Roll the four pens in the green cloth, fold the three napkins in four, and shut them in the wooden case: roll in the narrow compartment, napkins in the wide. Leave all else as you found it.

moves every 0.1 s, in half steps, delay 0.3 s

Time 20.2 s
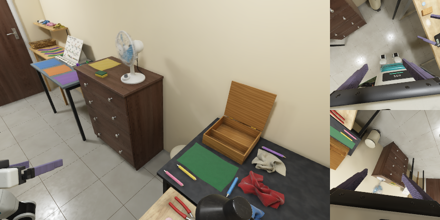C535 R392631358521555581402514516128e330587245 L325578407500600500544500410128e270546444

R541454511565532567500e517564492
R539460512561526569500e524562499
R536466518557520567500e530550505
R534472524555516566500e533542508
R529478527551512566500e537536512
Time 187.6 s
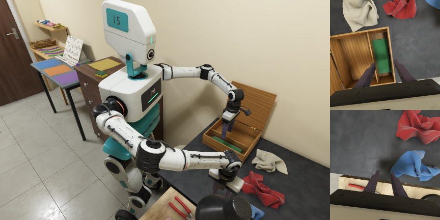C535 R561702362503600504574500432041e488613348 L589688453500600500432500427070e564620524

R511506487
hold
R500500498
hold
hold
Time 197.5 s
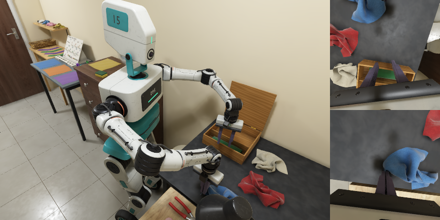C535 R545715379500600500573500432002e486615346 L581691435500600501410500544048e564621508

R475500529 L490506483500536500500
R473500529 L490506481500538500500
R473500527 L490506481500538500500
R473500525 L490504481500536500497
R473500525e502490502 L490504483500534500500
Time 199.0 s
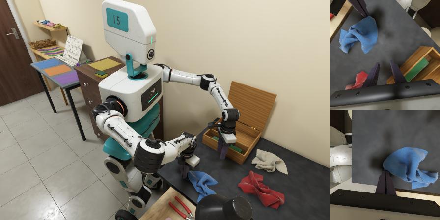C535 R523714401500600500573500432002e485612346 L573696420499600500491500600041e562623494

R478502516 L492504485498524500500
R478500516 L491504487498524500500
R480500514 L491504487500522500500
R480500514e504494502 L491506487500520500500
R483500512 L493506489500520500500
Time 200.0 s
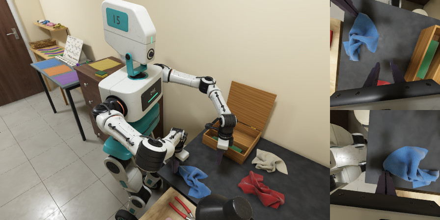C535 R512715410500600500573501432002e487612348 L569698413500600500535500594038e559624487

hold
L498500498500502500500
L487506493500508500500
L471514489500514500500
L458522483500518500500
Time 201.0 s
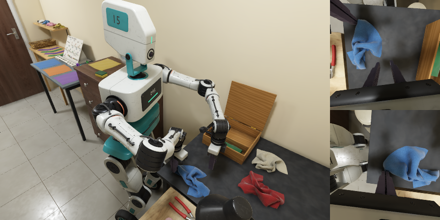C535 R510715410499600500573501432002e487612348 L559703408500600500553500585038e557627483

L481510490
hold
hold
hold
hold
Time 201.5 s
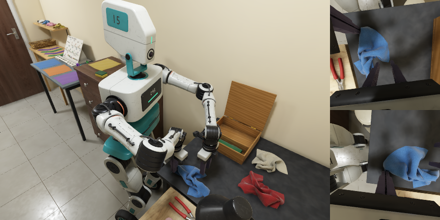C535 R510715410499600500573501432002e487612348 L550708404500600501565499576041e554630478

L494508503498502500497e504494502
L487516507500504500494e502504504
L487522509500504500500e501510506
L487526505500504500500
L494526503
L498526502500502500500
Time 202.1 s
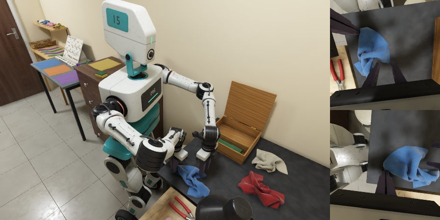C535 R510715410499600500573501432002e487612348 L549709405500600500566500575041e555630479

L500524500
L500520500
L500516500
L500512500
L500506500
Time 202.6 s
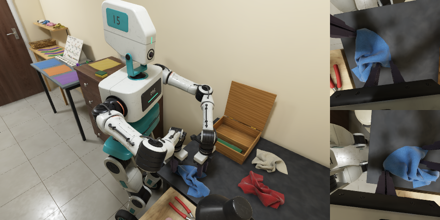C535 R511714410499600500573501432002e487612348 L547716405500600500568500573035e554633479

L500502500
hold
hold
L500502500
L500504500
L500506500
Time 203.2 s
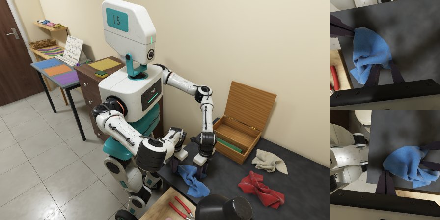C535 R511714410499600500573501432002e487612348 L547719405500600500568500573035e553635479

L500506500
L500504500
hold
R500500500
hold
hold
L500506500500500500494
hold
L500506500500500500494
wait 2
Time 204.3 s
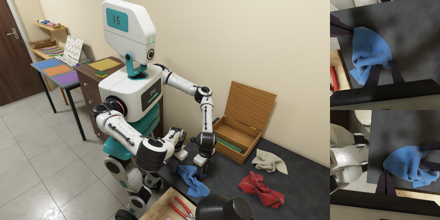C535 R510714410499600500573501432002e487612348 L547720405500600500568500573035e553635479

hold
L502504500500500500496
hold
L500506500
hold
L500506500500500500495
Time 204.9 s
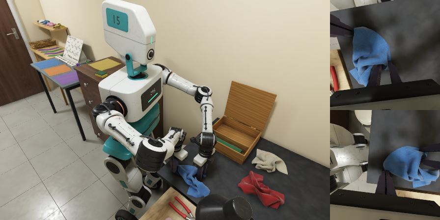C535 R510714410499600500573501432002e487612348 L547720405500600500568500573025e553635479

hold
hold
hold
L502506502500500500496
hold
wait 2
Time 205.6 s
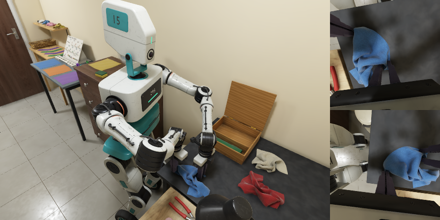C535 R510714410499600500573501432002e487612348 L547720405500600500568500573020e553635478

L500506500502500500496
hold
hold
hold
L500506500500500500496
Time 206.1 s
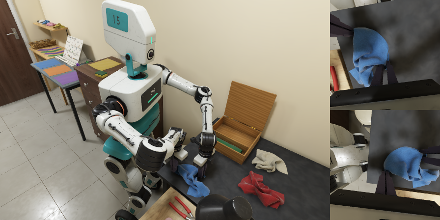C535 R510714410499600500573501432002e487612348 L547720405500600500568500573012e553635478

hold
hold
hold
L500508502500500500497
hold
L500506502
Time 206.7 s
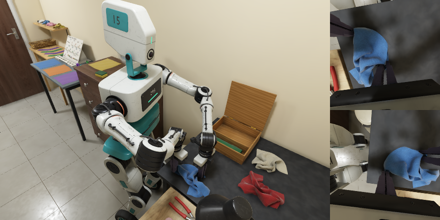C535 R510714410499600500573501432002e487612348 L547720405500600500568500573009e553635478

hold
hold
hold
hold
hold
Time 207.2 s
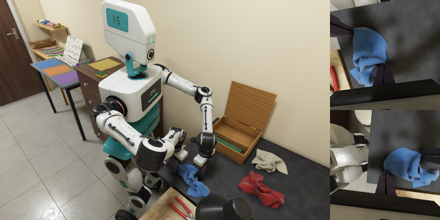C535 R510714410499600500573501432002e487612348 L547720405500600500568500573003e553635478

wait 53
L500502502
L500500502
L500498500500498500495
L502496500
L502496500
L500498500
hold
hold
hold
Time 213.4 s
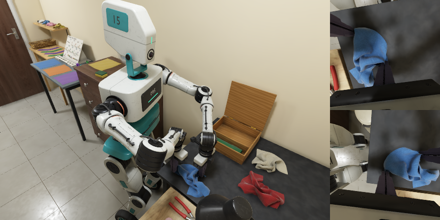C535 R510714410499600500573501432002e487612348 L547719405500600500568500574002e553635479

hold
R500496500 L502492500500498500500
R500490500 L502484502500494500500
R502486500 L504480504500490500500
R502484500498500500500 L503478506500488502500
R502484500 L503474506500488502500
R502482500 L503472508500488500500
R502478500 L503470508500486500500
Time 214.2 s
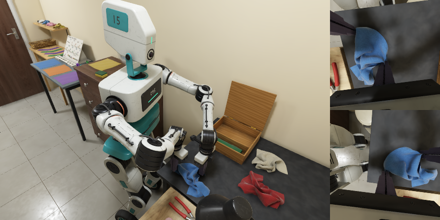C535 R511712410500600500573501432002e487611348 L548715406500600500564500577002e554634479

R502476498500498498500 L505470511502482500500
R502474498 L505468513502478500500
R502472498500500500500 L506466515500472500500
R502468498 L506464519500468500500
R502466498e492474499 L508462523500466500500
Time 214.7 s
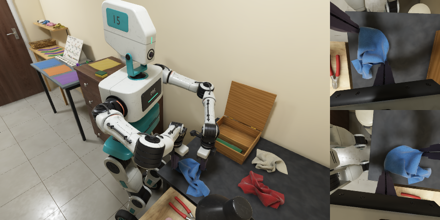C535 R511706410501600500574499432002e486608347 L549707409500600500552500585002e556630482

R502464498 L507460525500466500500
R502462498 L507460527502466500500e512474523
R502460498 L507462529502464500500
R504460498 L505460529500464502500
R504458496 L503458530500464502500
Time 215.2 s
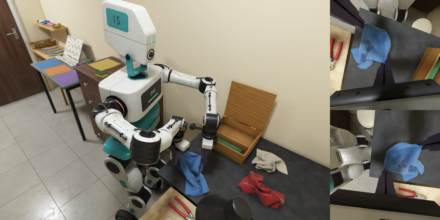C535 R512697410501600500574499432002e483602346 L551697414500600499524500597002e560626489

R504458496 L501456530502464500500
R502458496 L499458530502464500500
R504458498 L497458528500464500500
R504458498 L495458528500466500500
R504458498e488476501 L493456525502466500500
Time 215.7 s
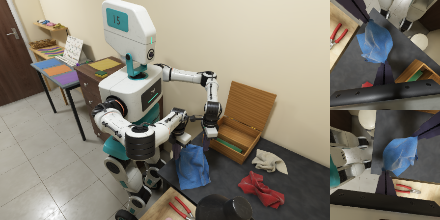C535 R513686409501600500574499432002e480596345 L552686422500600500490500599002e562620496

R502458496e488476503 L491458527502468500500
R502460496e488480501 L491460527500470500500e504474523
R502462498e490482501 L491460527500470500500e502474522
R502462498 L491462525502470502500e502478522
R502464498 L491464523502474502500
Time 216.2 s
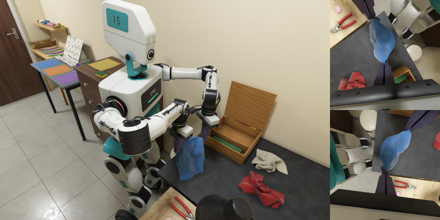C535 R514674408501600500574499432002e477591345 L550674430500600500459501591002e564614503

R504466498 L491466523500476500500
R504468500 L490468521500478500500
R502470498 L492472521502478500500
R502474498 L492474519502480500500
R500478498 L492478515500484500500
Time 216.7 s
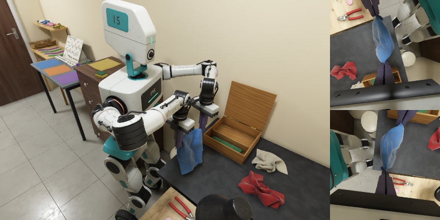C535 R514664408501600500573499432002e474586345 L547664437500600499437501578002e564608509

R500486500 L497486510
hold
hold
hold
L500500500500498500500
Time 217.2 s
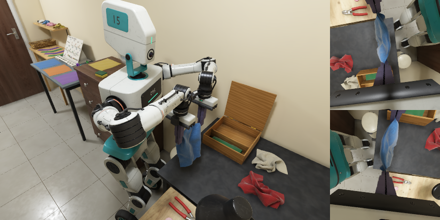C535 R515658408500600499574499432002e473584346 L545658441500600500427500569002e564605512

hold
hold
hold
hold
hold
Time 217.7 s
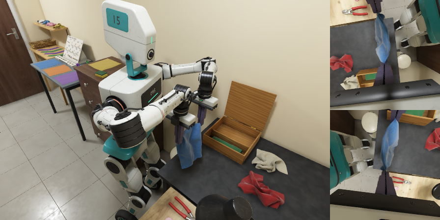C535 R515658408500600499573499432002e473584346 L546658441500600500427500568002e564605512

hold
hold
hold
hold
hold
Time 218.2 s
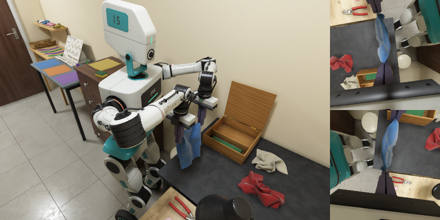C535 R515658408500600499573499432002e473584346 L546658441500600500427500568002e564605512

hold
hold
hold
hold
hold
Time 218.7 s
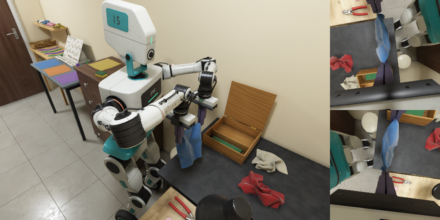C535 R515658408500600499573499432002e473584346 L546658441500600500427500568002e564605512

hold
hold
hold
hold
hold
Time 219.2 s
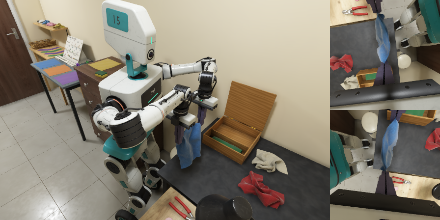C535 R515658408500600499573499432002e473584346 L546658441500600500427500568002e564605512

hold
R498502498 L500502502
R496504498 L502504504
R496504498 L503506506
R496504498502500500500 L503504506
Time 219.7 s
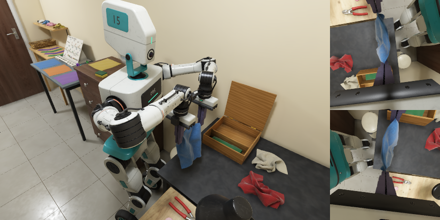C535 R515658408500600499573499432002e473584346 L546658441500600500427500568002e564605512

R496504498 L503504506500498500500
R496504498 L504504504
hold
hold
hold
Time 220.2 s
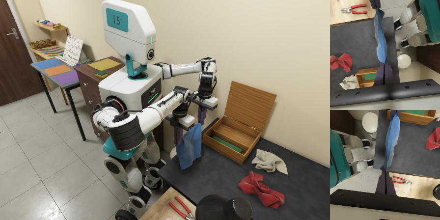C535 R514659407500600500573500432002e472585345 L546660442500600500426500568002e564606514

hold
hold
hold
hold
hold
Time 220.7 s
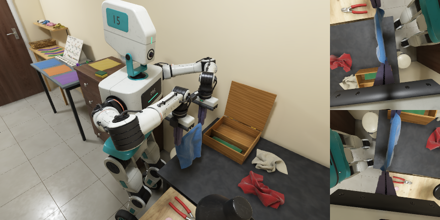C535 R513660407500600500574500432002e471585345 L546660442500600500426500568002e564606514

hold
hold
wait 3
R487504523 L487502525
R477508546 L475506546
R476512552e527484527 L474514550
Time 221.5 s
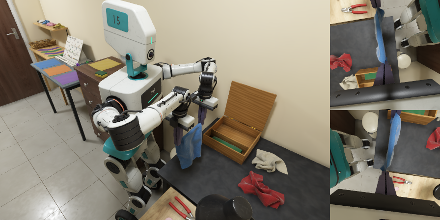C535 R513660407500600500574500432002e471585345 L546660442500600500426500568002e564606514

R482520538e524490523 L482522536
R497538512e519510508 L497538512
R513554491e515526496 L513552491
R525560477 L525560477
R534560467 L534562467
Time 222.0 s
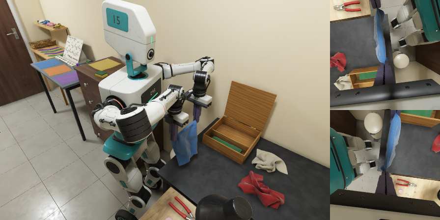C535 R509664416500600500574500432002e477583349 L541664452500600499426501567002e564608522

R541560460 L541560460
R547558455 L547558455
R552558451 L552558451e500522466
R552558451 L552560451e498518460
R550558451e508532497 L552558451
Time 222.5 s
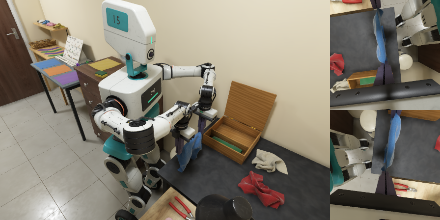C535 R517680409500600501574501432002e480592347 L550680444500600500426499568002e564616518

R552558451e510530499 L552556449
R552556451e512532501 L552556449
R549554453 L550554451
R549550453 L549550453
R547546455 L547546453
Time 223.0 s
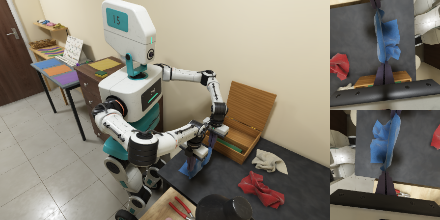C535 R532696395499600501574501432002e482602345 L564696431499600501426499568002e564622507

R545542457 L545542455
R543538458 L545538457
R540532462e515518512 L543530458
R538524466 L538524462
R536518468 L534518466
